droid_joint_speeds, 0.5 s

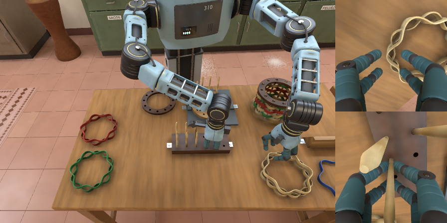R joints 87 14 -108 73 -88 71 83, 521 -47 55, 0 0 -100, -91 42 0, 2, tips 18 -9 131, 19 10 131, -19 6 130, -19 -6 130. L joints 87 17 -107 47 -80 75 48, 612 165 77, 0 0 -100, 95 32 0, 31, tips 19 24 131, 19 -23 131, -19 -23 131, -19 23 131. Torso joints 726. Base. Camera 894 -263 742, -64 9 -76, 20 98 -5

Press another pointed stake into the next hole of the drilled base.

[0.27, 0.09, 0.15, 0.18, 0.15, 0.28, 0.05, 1.00, 0.000, 0.000, 0.000, 0.000, 0.000, 0.000, 0.000, 0.000, 0.000, 0.000, 0.000, 0.000, 0.00, 0.00, 0.00, 0.00, 0.00, 0.00, 0.00, 0.72, 0.000, 0.000, 0.000, 0.000, 0.000, 0.000, 0.000, 0.000, 0.000, 0.000, 0.000, 0.000, 0.000, 0.000, 0.000, 0.000]
